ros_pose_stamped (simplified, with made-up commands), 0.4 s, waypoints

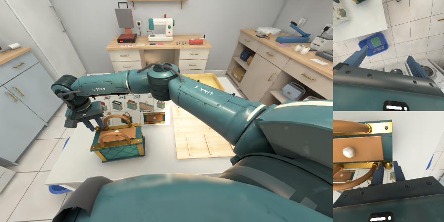R 521 73 151, 1 -1 -100, 17 99 -1, 27. L 475 377 426, 0 0 -100, -61 79 0, 110. Base. Head -29 46. Camera 100 -39 575, 61 -34 -72, -49 -87 0
right_pose: {position: {x: 0.5208, y: 0.0728, z: 0.1507}, orientation: {x: 0.084, y: 0.996, z: -0.004, w: 0.006}}
right_gripper: {position: 0.0273}
left_pose: {position: {x: 0.4754, y: 0.3771, z: 0.4259}, orientation: {x: -0.324, y: 0.946, z: -0.002, w: 0.001}}
left_gripper: {position: 0.1100}
base: {forward: 0.0000, left: 0.0000, turn_left: 0.000}
head: {pan: -0.510, tilt: 0.801}

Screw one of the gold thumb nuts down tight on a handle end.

right_pose: {position: {x: 0.5206, y: 0.0727, z: 0.1511}, orientation: {x: -0.237, y: 0.971, z: -0.002, w: 0.004}}
right_gripper: {position: 0.0003}
left_pose: {position: {x: 0.4755, y: 0.3764, z: 0.4262}, orientation: {x: -0.324, y: 0.946, z: -0.002, w: 0.001}}
base: {forward: 0.0001, left: -0.0002, turn_left: 0.000}
head: {pan: -0.508, tilt: 0.801}
